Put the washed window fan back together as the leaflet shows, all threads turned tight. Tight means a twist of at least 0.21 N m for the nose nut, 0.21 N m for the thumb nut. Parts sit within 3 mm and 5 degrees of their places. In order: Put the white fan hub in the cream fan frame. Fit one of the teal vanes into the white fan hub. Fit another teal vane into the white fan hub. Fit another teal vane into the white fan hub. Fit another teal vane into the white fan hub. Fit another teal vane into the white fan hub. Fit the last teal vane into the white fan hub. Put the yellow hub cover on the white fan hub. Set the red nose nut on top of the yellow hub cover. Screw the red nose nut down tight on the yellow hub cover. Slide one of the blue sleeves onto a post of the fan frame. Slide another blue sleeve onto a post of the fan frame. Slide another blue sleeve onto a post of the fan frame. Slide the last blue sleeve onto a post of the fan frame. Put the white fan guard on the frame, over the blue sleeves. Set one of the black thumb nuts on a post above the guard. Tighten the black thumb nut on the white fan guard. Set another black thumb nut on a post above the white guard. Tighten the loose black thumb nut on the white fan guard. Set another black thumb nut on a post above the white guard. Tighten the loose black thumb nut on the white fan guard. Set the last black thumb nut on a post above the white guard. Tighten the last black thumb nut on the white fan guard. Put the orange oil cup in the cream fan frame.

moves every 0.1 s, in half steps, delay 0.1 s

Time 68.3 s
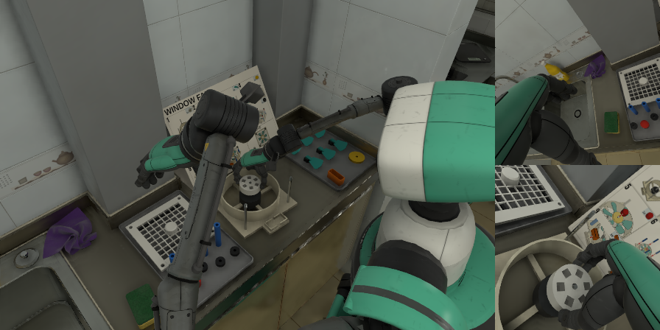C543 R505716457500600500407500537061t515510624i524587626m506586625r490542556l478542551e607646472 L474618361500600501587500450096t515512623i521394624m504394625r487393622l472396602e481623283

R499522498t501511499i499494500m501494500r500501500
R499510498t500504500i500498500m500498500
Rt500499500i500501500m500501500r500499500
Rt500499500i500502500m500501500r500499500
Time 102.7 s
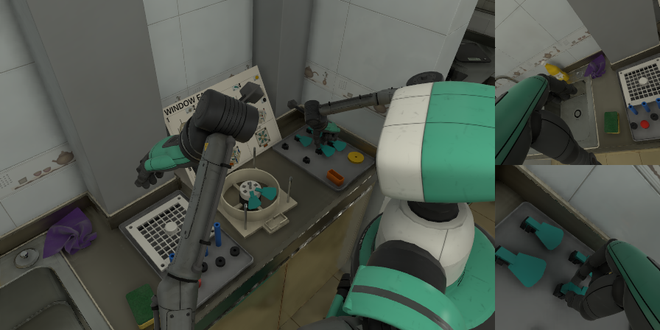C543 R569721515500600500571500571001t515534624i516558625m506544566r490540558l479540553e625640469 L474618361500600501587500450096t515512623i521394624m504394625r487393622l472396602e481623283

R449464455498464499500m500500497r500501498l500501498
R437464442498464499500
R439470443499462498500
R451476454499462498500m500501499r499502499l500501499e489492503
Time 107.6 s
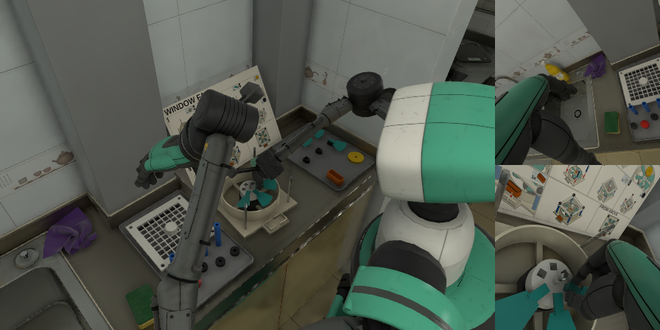C543 R511716458507599508490493599002t515534624i516558625m506545563r490543556l478542551e580642468 L474618361500600501587500450096t515512623i521394624m504394625r487393622l472396602e481623283

R502500493499538498500
R502500491499536498500e469504486
R502500491500536500500
R500500494502536499500
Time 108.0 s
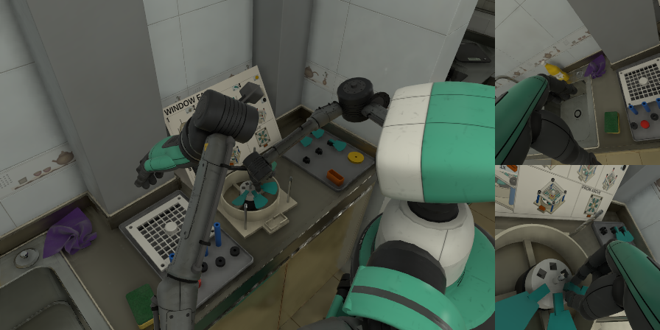C543 R511716456509599505514494599002t515534624i516558625m506545563r490543556l478542551e575643466 L474618361500600501587500450096t515512623i521394624m504394625r487393622l472396602e481623283

R500500492499538498500
R500500492499536498500t500505498i501495498e477506486
R501500496500522500500t500502500i500498500e483494491
Rt500499500i500501500
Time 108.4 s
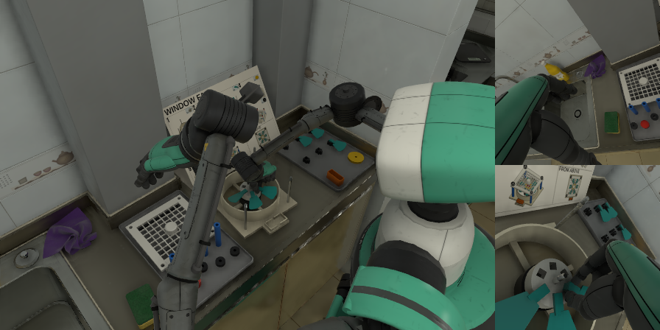C543 R511716455510599503540493591002t515534624i516558625m506545563r490543556l478542551e569645463 L474618361500600501587500450096t515512623i521394624m504394625r487393622l472396602e481623283

Rt500499500i499502500
Rt500498500i500502500
Rt500497500i500502500
Rt500496500i500503500
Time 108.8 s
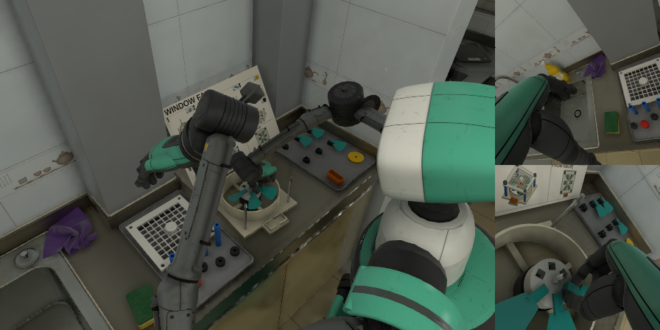C543 R511716455510599503543493590005t516533624i516560626m506545563r490543556l478542551e568644462 L474618361500600501587500450096t515512623i521394624m504394625r487393622l472396602e481623283

Rt500496500
Rt500496500
hold
hold
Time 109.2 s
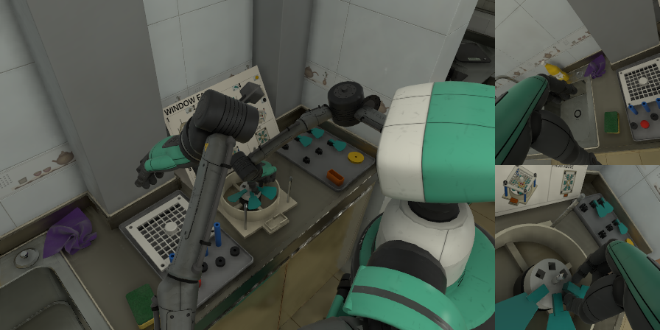C543 R511716455510599503543493590010t515528624i516563626m506545563r490543556l478542551e569644462 L474618361500600501587500450096t515512623i521394624m504394625r487393622l472396602e481623283

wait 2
R500480500e501484502
R501462504t500497501i499503500m500500502r500499502l500499501e501464504
R506452527500504500500t500499501m500497504r501497503l501497503e513448509
R514458554499510502500m500500505r500498506l500499504e527454515
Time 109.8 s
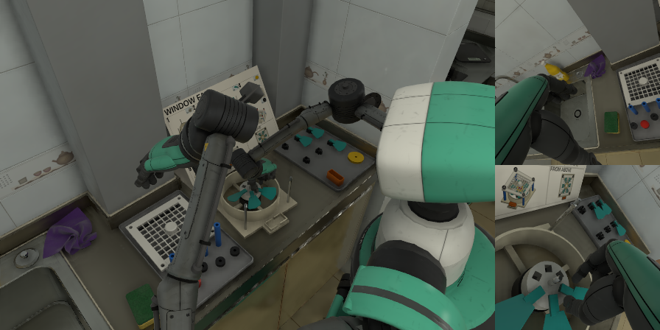C543 R511711455510599503543493590013t515527624i515564626m506545564r490542557l478541551e569638463 L474618361500600501587500450096t515512623i521394624m504394625r487393622l472396602e481623283

R520472580499512504500t500501500i500501500m500500504r500499504l500499503e542472521
R526492594499512502500m500500503r500500503l501499505e546492522
R529500604499512502500m500501504r500500502e550496520
R532500607501512502500m500501504r500500502l501500504
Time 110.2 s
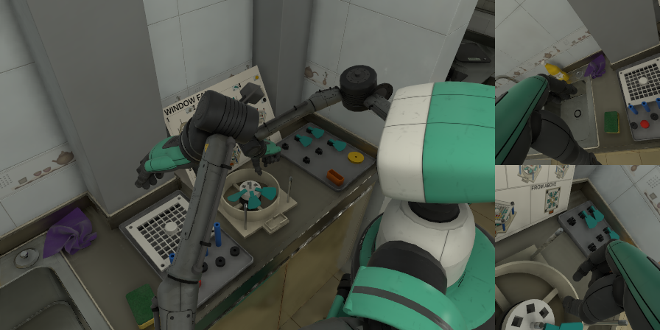C543 R515706470508600501550495587013t515527624i515566626m506544568r490540562l478539556e576634466 L474618361500600501587500450096t515512623i521394624m504394625r487393622l472396602e481623283

R534500600501510504500r500500502l500500502
R534500592501510504500m500500502r500500502
R539502587501512504500r500500502
R542504585501512502500m500500501e536502508
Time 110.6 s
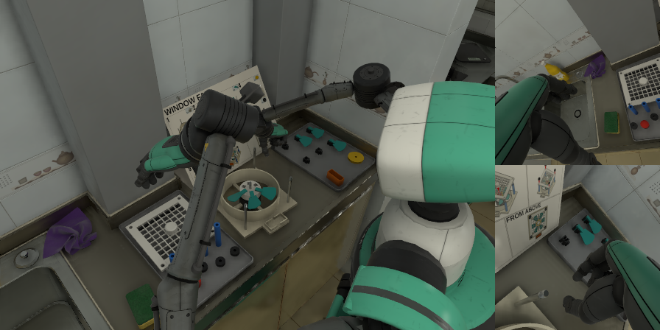C543 R523706494506600500558497582013t515527624i515566626m507544573r490540565l479539559e588635470 L474617361500600501587500450096t515512623i521394624m504394625r487393622l472396602e481623283

R549508586501512502500m500500501e533500507
R552510583501512504500
R559516578501510504500m500499501
R562520575501510504500
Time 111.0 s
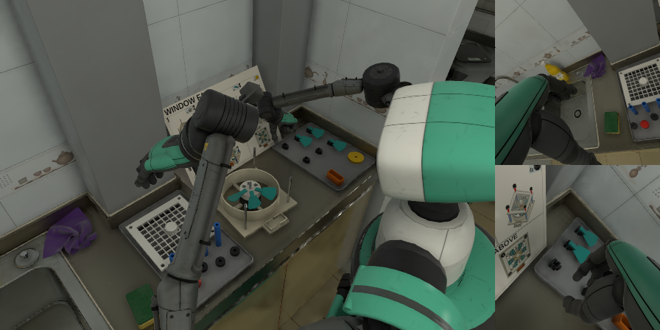C543 R534708511503600499565498576013t515527624i515566626m507544574r490540566l479539559e595636472 L474617361500600501587500450096t515512623i521394624m504394625r487393622l472396602e481623283

R565524570501512504500
R568528565501512504500
R571532562501512504500
R567532557501510502500
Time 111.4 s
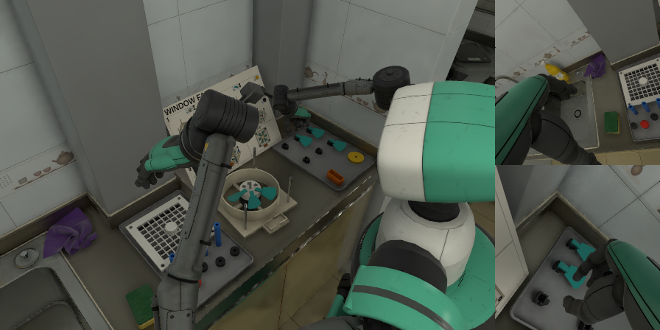C543 R548714526501600499571500570012t515527624i515566626m507543574r490540566l479539559e603639472 L474618361500600501587500450096t515512623i521394624m504394625r487393622l472396602e481623283

R542524535502506501500
R514512512
R500504500
hold
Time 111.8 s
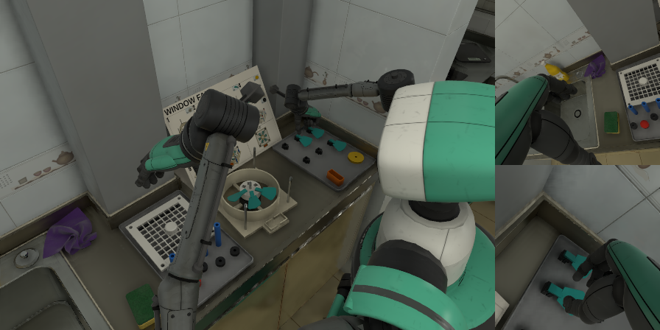C543 R555719532500600500574500568012t515527624i515566626m507543574r490540566l479539560e604640472 L474617361500600501587500450096t515512623i521394624m504394625r487393622l472396602e481623283

hold
hold
R492510507
R483522513
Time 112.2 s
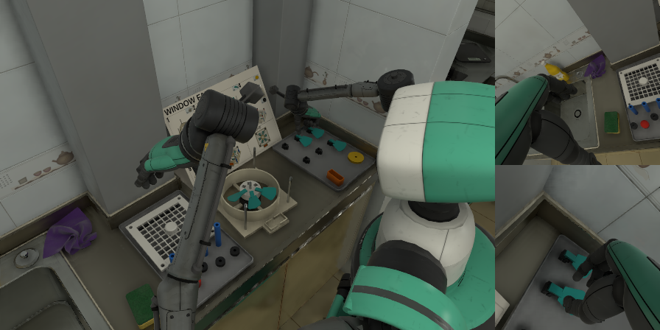C543 R555719532500600500574500568012t515527624i515566626m507543574r490540566l479539560e603641472 L474617361500600501587500450096t515512623i521394624m504394625r487393622l472396602e481623283

R483532513
R490534507
R497528503500500500500
R500520500
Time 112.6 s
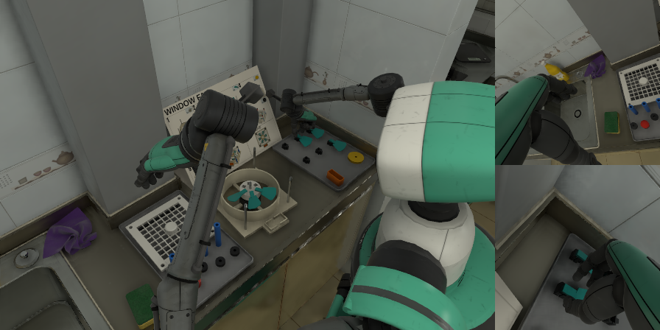C543 R552726535500600500574500568012t515527624i515566626m507543574r490540566l479539560e597644471 L473618361500600501587500450096t515512623i521394624m504394625r487393622l472396602e481623283

R500512500
hold
hold
Rt500503500i500496500
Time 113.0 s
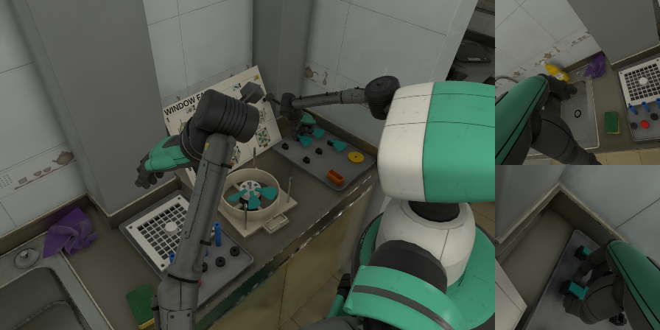C543 R552728535500600500574500568012t515527624i515566626m507543574r490540566l479539560e597645471 L474618361500600501587500450096t515512623i521394624m504394625r487393622l472396602e481623283

R502498499t500505500i501494500
hold
Rt500504500i501494500
Rt499500500i500498500
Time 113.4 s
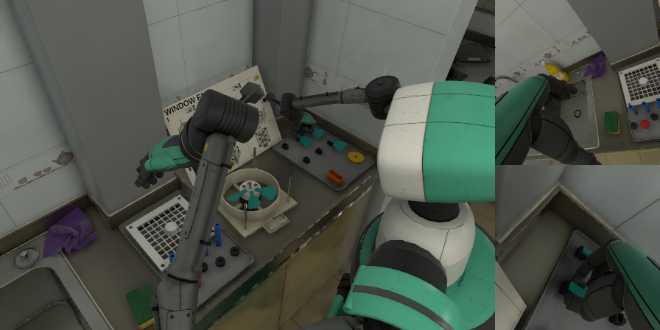C543 R552728535500600500574500568006t515531625i516561626m507543574r490540566l479539560e597645471 L474618361500600501587500450096t515512623i521394624m504394625r487393622l472396602e481623283

Rt500504499i500494498m500500499l500500499
Rt500508497i501491496m500500497r500500497l501500497
Ri501491497
Rt501509498m500500497r500500497l501501497
Rt501509498i501492498m500500497r500500497l501501497
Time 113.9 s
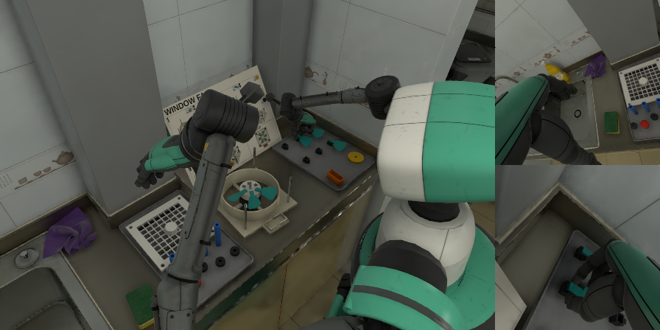C543 R552728535500600500574500568004t515532624i516559625m507543571r490540563l479539556e597645471 L474618361500600501587500450096t515512623i521394624m504394625r487393622l472396602e481623283

Rm500500497
Rm500500497r500500497l500500498
hold
R500496500m500500497r500501497l500500498
R500476500e505484503
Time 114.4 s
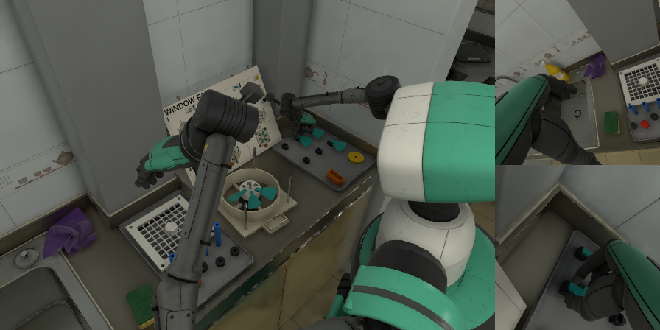C543 R552727535500600500574500568004t515532624i516560625m507544568r490540559l479540554e597645471 L474618361500600501587500450096t515512623i521394624m504394625r487393622l472396602e481623283

R497456497500498500500t500507498i501493498m500500497l500501499
R490454482499484498500
R480462462498470499500t500507498i501493498m500501498r499501499
R465464438498464499500t501507498l500501499
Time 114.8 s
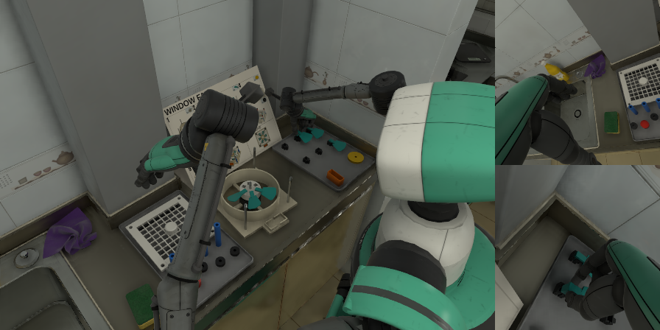C543 R551720532501600500568500573001t515534624i516558625m507544564r490541557l479541552e602640472 L474618361500600501587500450096t515512623i521394624m504394625r487393622l472396602e481623283

R455462421499464498500
R457468427499464498500r500501499
R465474439498464499500e516484499
R468478441498464499500
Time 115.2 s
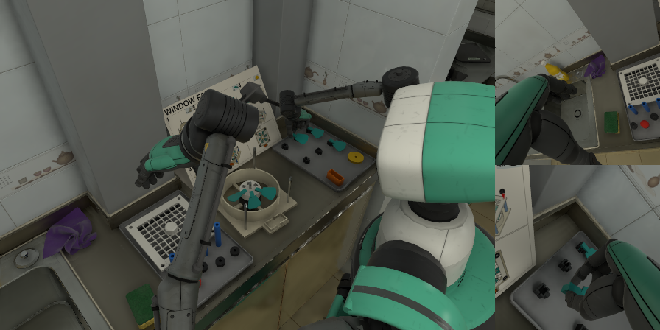C543 R542713518502600499546500589002t515534624i516558625m507545563r490542556l478541551e608637472 L474618361500600501587500450096t515512623i521394624m504394625r487393622l472396602e481623283

R465478438498462499500
R463482434499462498500
R461480432499464498500
R461482432499464498500
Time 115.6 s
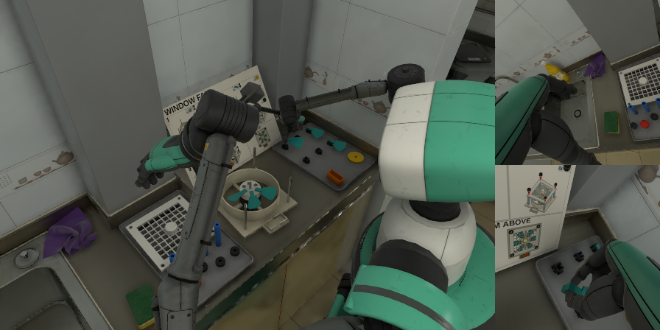C543 R536709506504600499523500597002t515534624i516558625m507545563r490542556l478541551e609636472 L474618361500600501587500450096t515512623i521394624m504394625r487393622l472396602e481623283

R461486432499464498500
R466490437498464499500e492492500
R468492441498462499500e492490500
R463492434499462498500
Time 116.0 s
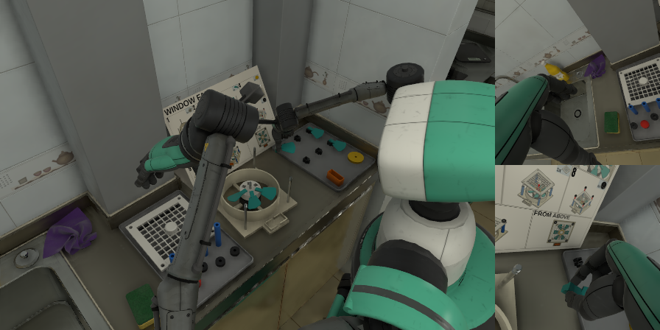C543 R527706491505600500494500600002t515534624i516558625m507545563r490542556l478541551e608634472 L474618361500600501587500450096t515512623i521394624m504394625r487393622l472396602e481623283

R456492423500464500500
R455494421500464500500
R459494425499464498500
R459494425501464498500e464490498
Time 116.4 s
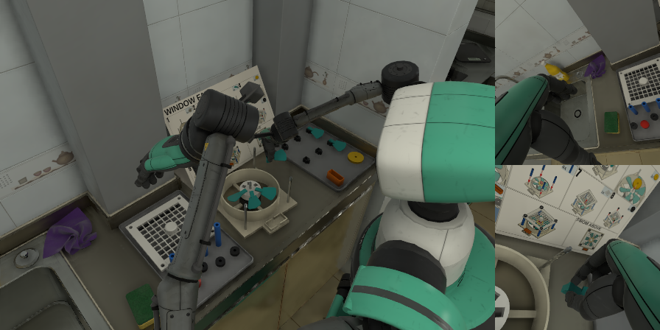C543 R517705475506600502467500594002t515534624i516558625m507545563r490542556l478541551e602634472 L474617361500600501587500450096t515512623i521394624m504394625r487393622l472396602e481623283

R459498425501462498500e461490497
R468512443500462500500e479498498
R481526466500466500500
R493532485500480500500
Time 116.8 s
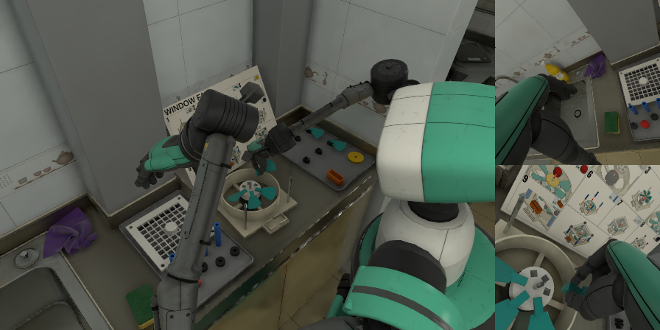C543 R510705463507600505445500584002t515534624i516558625m507545563r490542556l478541551e597633472 L474617361500600501587500450096t515512623i521394624m504394625r487393622l472396602e481623283

R499530496498492501500
R502520499
R500508500
R500500500
